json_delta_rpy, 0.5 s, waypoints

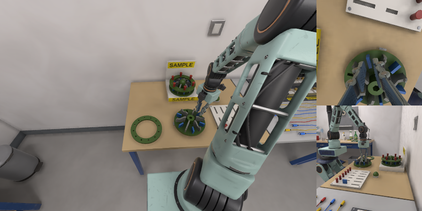R 432 -150 881, 0 0 -100, -87 -49 0, 20. Base. Camera -3 130 1462, 65 -4 -76, -6 -100 0

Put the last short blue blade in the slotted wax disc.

{"arm": {"position": {"x": -6.3, "y": -76.7, "z": 27.8}, "rotation": {"roll": -0.1, "pitch": 0.3, "yaw": 11.8}, "grip": 0.16}, "base": {"forward": -0.1, "left": -0.1, "turn_left": 0.0}}
